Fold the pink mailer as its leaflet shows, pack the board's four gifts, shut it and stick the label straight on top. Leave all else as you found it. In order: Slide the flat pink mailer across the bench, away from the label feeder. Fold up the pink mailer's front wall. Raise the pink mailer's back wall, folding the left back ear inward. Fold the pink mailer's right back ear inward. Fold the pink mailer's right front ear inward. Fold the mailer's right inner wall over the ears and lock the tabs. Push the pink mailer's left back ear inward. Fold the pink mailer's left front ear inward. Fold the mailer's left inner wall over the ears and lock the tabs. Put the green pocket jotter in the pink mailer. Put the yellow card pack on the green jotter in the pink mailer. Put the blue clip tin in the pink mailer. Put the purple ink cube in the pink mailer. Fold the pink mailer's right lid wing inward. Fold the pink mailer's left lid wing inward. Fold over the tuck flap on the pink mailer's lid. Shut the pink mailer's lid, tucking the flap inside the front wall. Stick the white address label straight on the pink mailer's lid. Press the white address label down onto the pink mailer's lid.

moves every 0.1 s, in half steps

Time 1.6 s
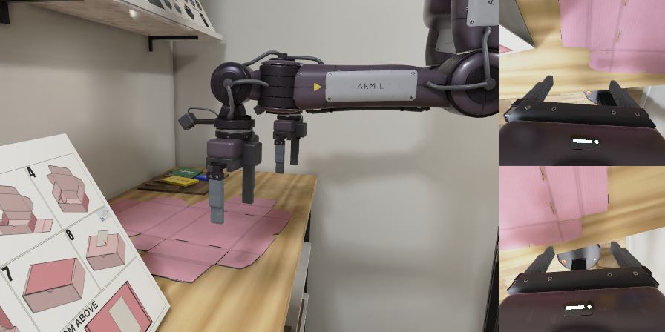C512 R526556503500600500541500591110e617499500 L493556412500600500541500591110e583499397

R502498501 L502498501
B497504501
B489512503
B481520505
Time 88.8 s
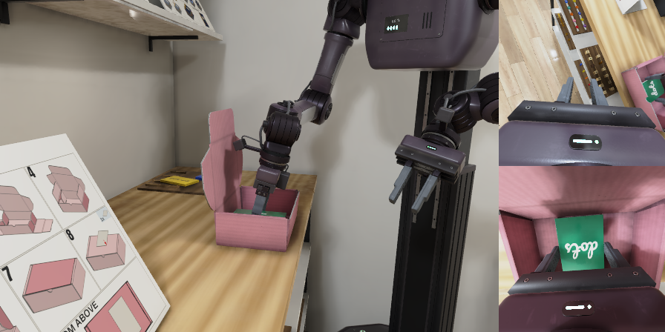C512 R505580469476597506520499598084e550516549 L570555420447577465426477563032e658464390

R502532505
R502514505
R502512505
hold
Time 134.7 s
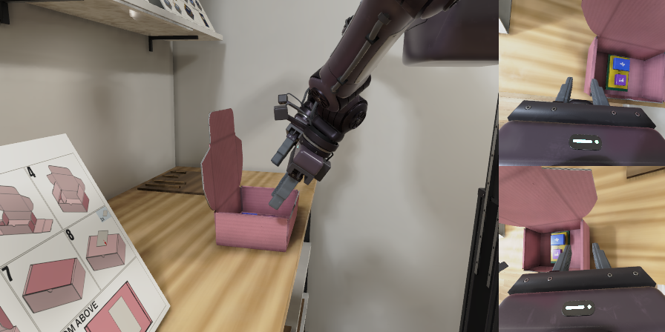C512 R517551503443581483513530595033e590456574 L513557432451585518518489598035e538474341

R480478560484494484467 L513520539476508486500e495596587
R478476568483494481500 L506534531482506488500e495570578
R472474578479492479500 L492556518491502492500e493528542
R460476576477490476500 L482572508e489504519
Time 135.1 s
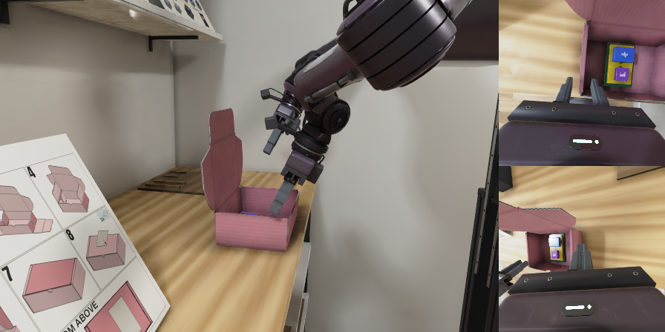C512 R511547519456584469513541590000e597450576 L513565439459591509521500598035e537488355

R442482559473490474500 L477576503e487496516
R422492532473490474500 L481558501502502501465
R409502507475490475500 L491526500
R427506491482494483500 L497508496
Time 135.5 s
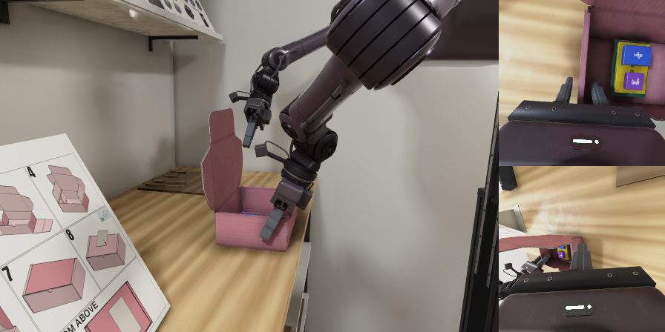C512 R495545528476583449516555582000e579451572 L509577440459591509521500598035e535488357

R468502491492498493500 L502504497500500500500
R499498497
L507498499
R503498499500500500500
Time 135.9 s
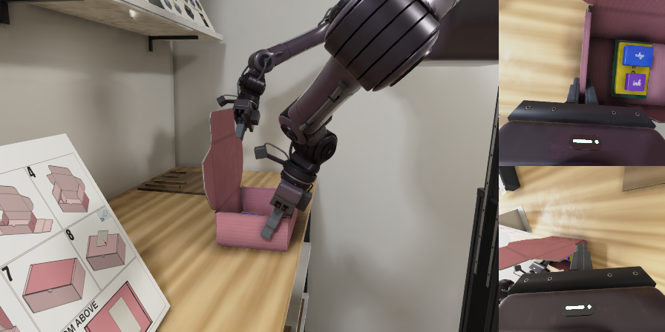C512 R491546527479582446517557580000e574452570 L509578440459591509521500598009e535488358

hold
hold
hold
hold
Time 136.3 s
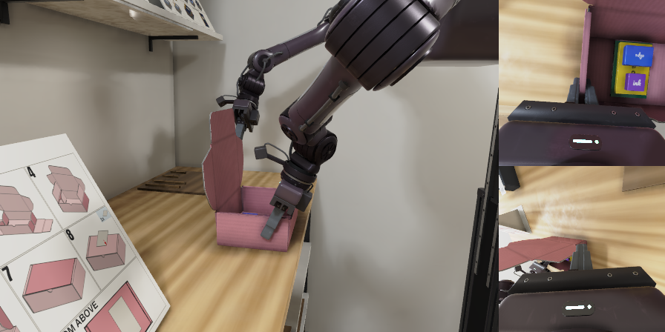C512 R490546527479582446518558580000e573452569 L509578440459591509522500598009e535488358

hold
hold
hold
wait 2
R502496497 L500498496
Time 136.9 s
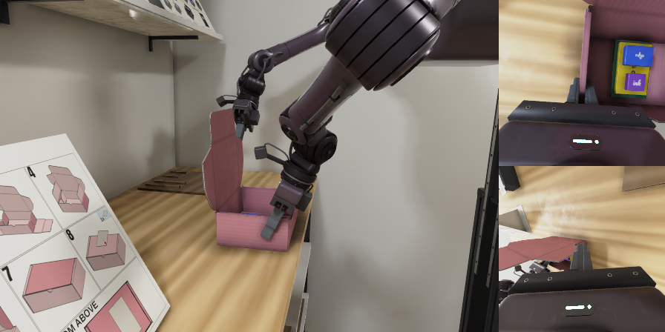C512 R490546527479582446518558580000e573452569 L509578440459591509521500598009e535488358

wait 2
R502498497
L501498498
R503498490
R511500465
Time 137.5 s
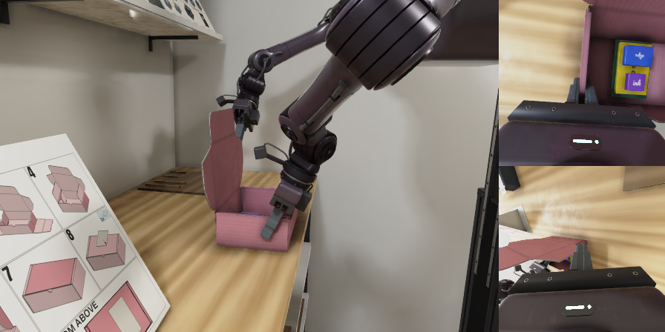C512 R490546526479581446518558580000e573452570 L509578440459591509522500598009e535488357

R516502438
R521500429501502503500e497504501
R524500433503504506500e505500503
R532498451506510515500
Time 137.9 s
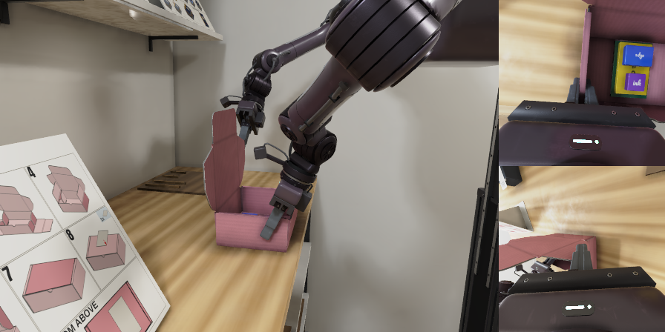C512 R494546513477582447518557580000e575453570 L509578440459591509521500598009e535488357

R541496463508516523500
R540496461509518528500
R533496454509518528500
R523498451512518527500
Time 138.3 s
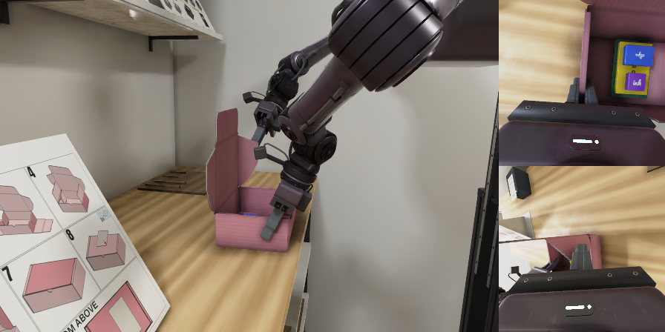C512 R502545505455579458518554582000e586454574 L509578439459591508520501598009e535488357

R513498452516518525500
R503498454519516524500
R496498454523514524500
R486500455523514524500
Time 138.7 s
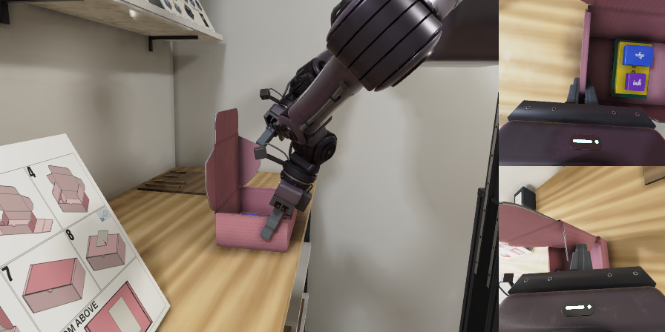C512 R502545496436573476519545587000e583459572 L509578440459591509521500598009e535488357

R478502458523512524500e435538468
R469502462524510523500
R459502470526510524500
R451504477523510524500
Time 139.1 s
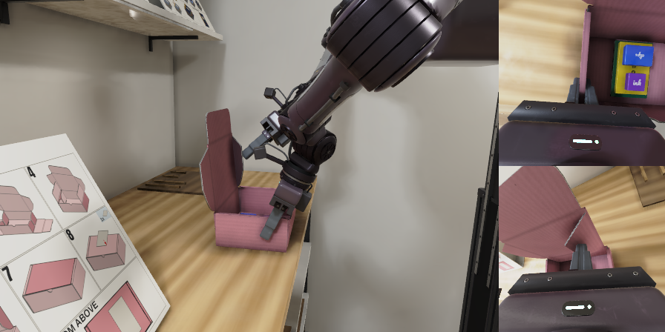C512 R495545488423564494521533592000e569467564 L508578440459591508520500598009e535488358

R449506485522508522500
R465502492515504515500
R492500493504500505500
R527498488499498497500e497498498
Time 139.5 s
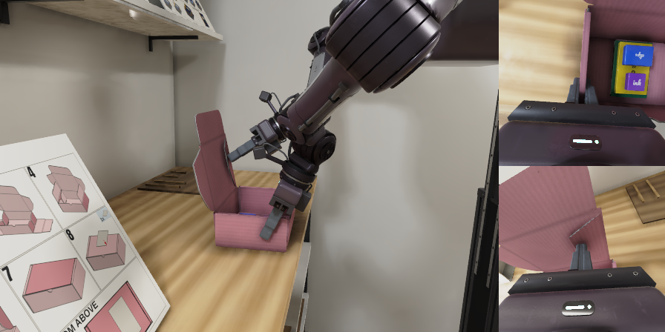C512 R488546486417556503521526594000e560471556 L508578440459591508520500598009e535488358

R555498476498496492500e499496502 L504498500502504501523
R565496470499496490500
R567498474500498488535
R567512494503496479500
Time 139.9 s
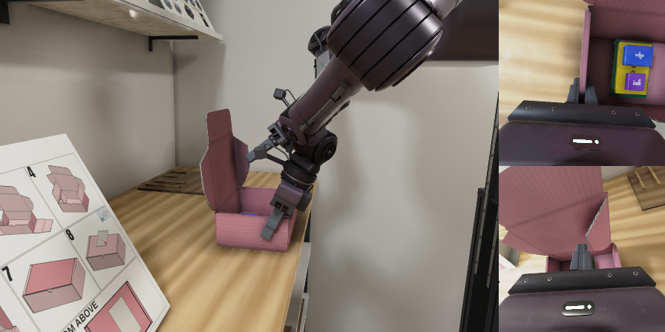C512 R501546481421562501521526594000e559470557 L509578440459591509521500598013e535488357

R567528519509496468500 L500496500499500502500
R566532534512496466500 L506476501
R563528535511496467500 L513454501500500500500
R559528530510496469500e573548504 L514444496e503496490
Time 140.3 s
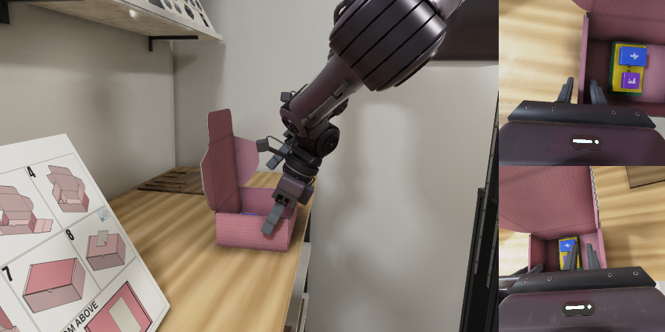C512 R515552486438579503523513596023e578478564 L510573440459591509521500598032e536488356

R555532529510496469500e553554486 L513442493
R551532528511496467500e544566470 L510442494
R537544528510498474500e532552472 L492448482506500494468
R512566520506500485500 L458454460515502485500
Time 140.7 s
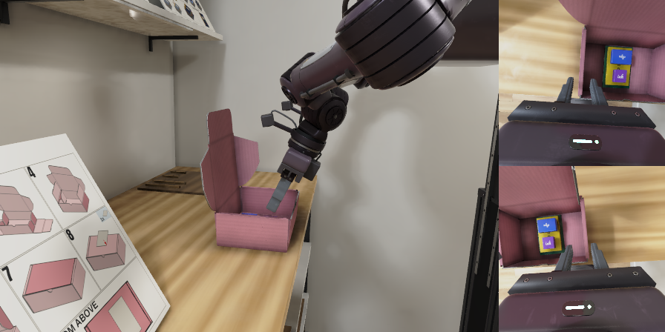C512 R525559493457590508522501598035e589489560 L511560438460591511521498598032e537486353

R488582509 L435456445523506479500
R475582504 L426456440526506478500
R480562503500498500465 L426456440526506478500
R490528501499498502500 L428456441527506476500
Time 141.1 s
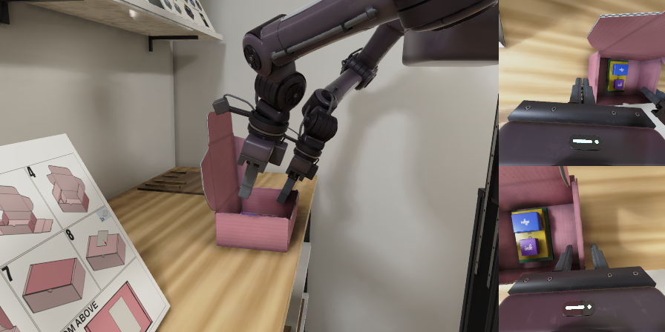C512 R521576495459591510522499598035e585489559 L496551426476593529523477594000e542474338

R498506499 L424458451527506476500
R503504499 L418468470528506474500
L414482498530506475500
R500502500 L416500527527506476500e435506571
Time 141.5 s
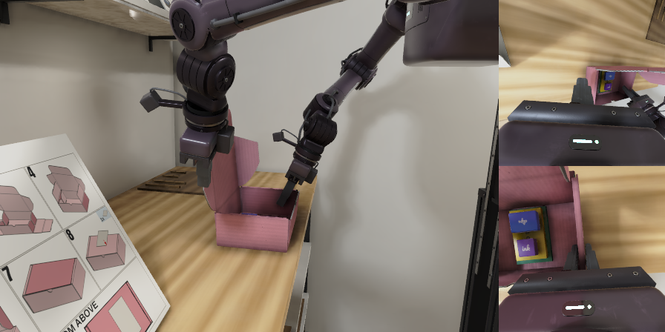C512 R521577494459591509521500598009e585489559 L477545419495587549521453586000e538471339

L431508537522504480500e433502579
L464504523
L493500505
L504498497500500500500
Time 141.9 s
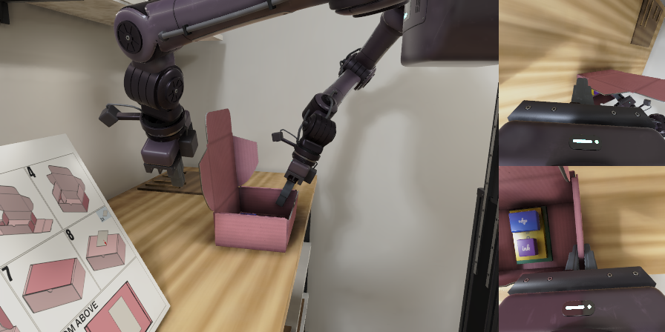C512 R521577495458591509521500598009e585489559 L467546424504582558518443580000e529471349

hold
hold
hold
hold
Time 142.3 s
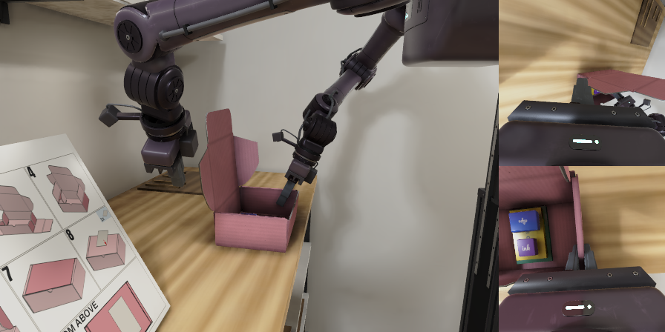C512 R521577494458591509521500598009e585489559 L468546424504581558518442580000e529471350

R501502503 L503498502
hold
L503498502
hold
hold
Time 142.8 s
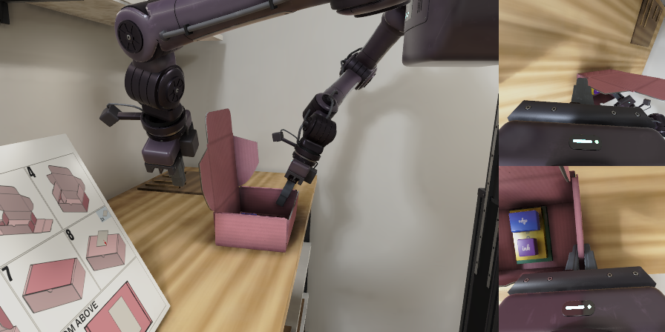C512 R521577495458591509521500598009e585489559 L468546424504581558518442580000e529471350

L522500526
L542502551
L550502558501498503500
L550500551501494507500
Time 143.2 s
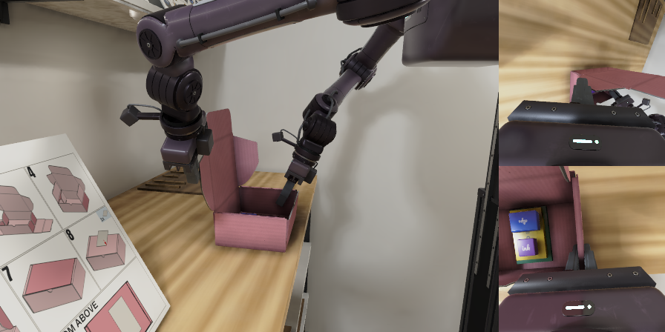C512 R521577495458590509522500598009e585489559 L474546432503582558518443580000e531474349

L552500534501490514500
L555500524502484524500
R500502491 L552500522504482530500
L546500528504482530500
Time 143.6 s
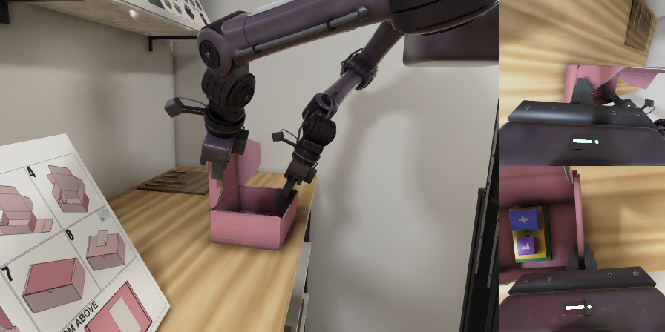C512 R521577496459590511524499597009e585490558 L485545437483580558518445581000e542476339

L536500534500482530500
L530498537497482530500
L521498539494482531500e506522510
L514500540490484531500
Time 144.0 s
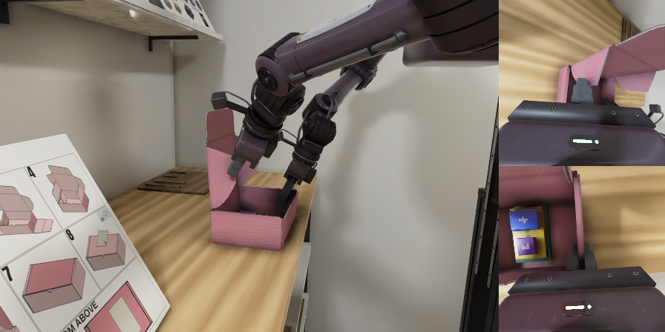C512 R521577496459590511523499597009e585489559 L491545445458574552519451585000e547480337

L503500543490486531500
L494500547490488531500
L484502546487488532500
L475502541487488532500
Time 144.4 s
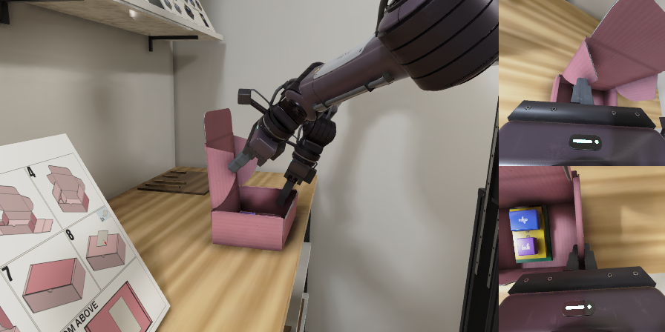C512 R521577496458590510523499597009e585489559 L490545455437567540520463591000e544488346

L463504537489490533500
L458506534491494529500
L470504520492496518500
L494500506
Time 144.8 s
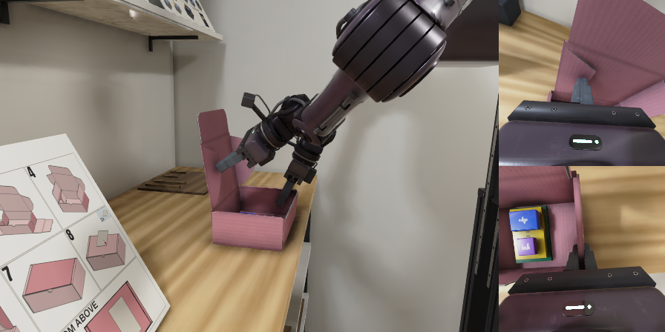C512 R521577495458590510523500597009e585489559 L483547461424556532520474594000e536491359

L531496499499502497500e498494499
L559496496499504493500
L571496496499504490500
L567498499497502489500
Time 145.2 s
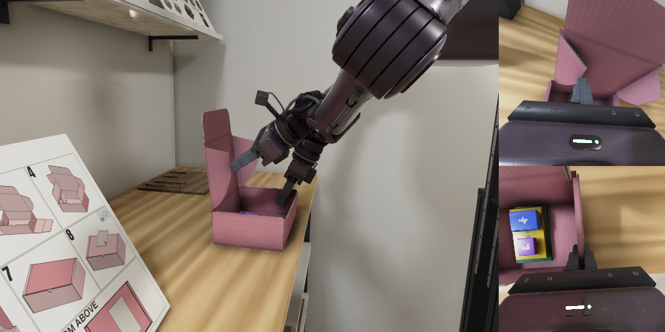C512 R521577495458590510522500598009e585489559 L493546461427560533521474594000e537490358

L541498500
hold
hold
hold
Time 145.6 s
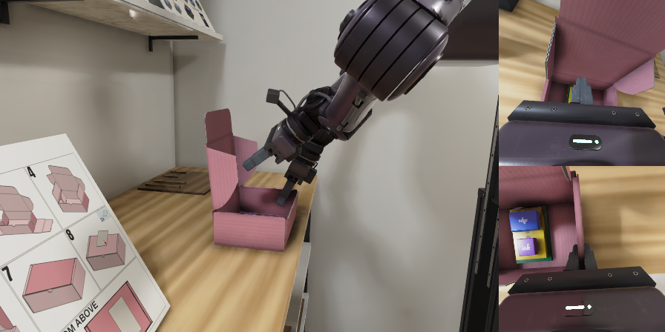C512 R521577495458590509522500598009e585489559 L498546461428562532520474595000e537491358

hold
hold
L502498497
hold
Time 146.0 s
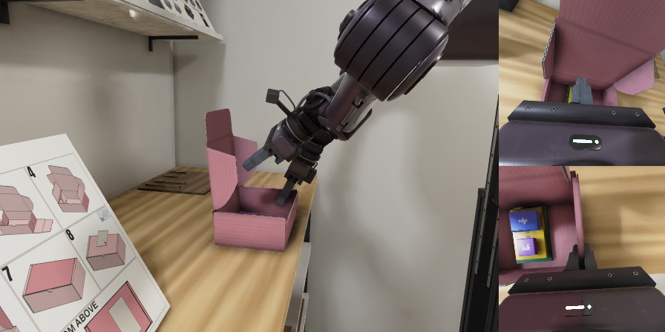C512 R521577495458590509522500598009e585489559 L498546461428562532520474595000e537490358

hold
L504500497
hold
hold
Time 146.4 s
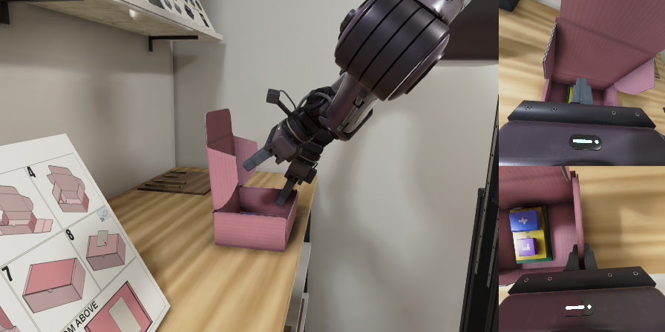C512 R521577495458590509522500598009e585489559 L498546461428562532520474595000e537490358

L513478473495524504540e513472443
L526458450490546506540e529440395
L530450443487554507540e536422390
L522448453487556507540e535416409
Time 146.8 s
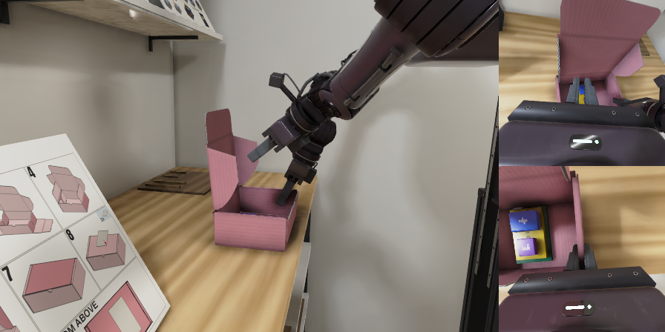C512 R521577495458590509521500598009e585489559 L502537452439562549550483585016e542480341

L505442471487556507540e522418437
L490436490487554507536e504426461
L476434505487554507500
L471436516486556508500
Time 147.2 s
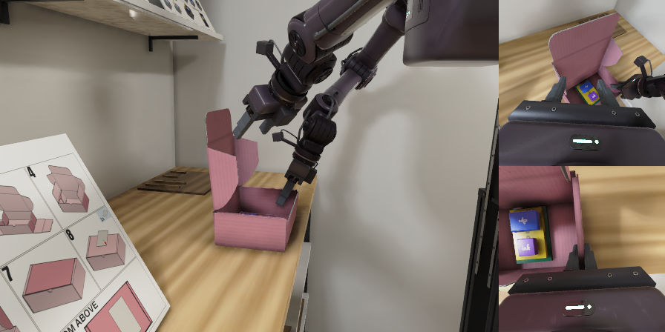C512 R521577495458590509521500598009e585489559 L499524450458564564581494559059e544464332

L467446530484554507500
L466456548485554506500
L464462560487554507500
L466466566487554507500e427474578
